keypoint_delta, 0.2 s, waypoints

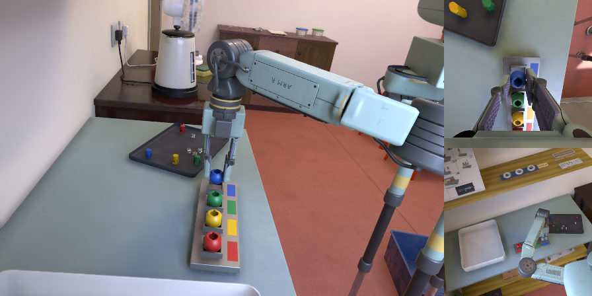R 31 374 656, 0 100 1, 100 0 -1, 28. Camera 440, 5 44 90, 99 -11 0

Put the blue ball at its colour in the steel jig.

R500504500528500500472500500
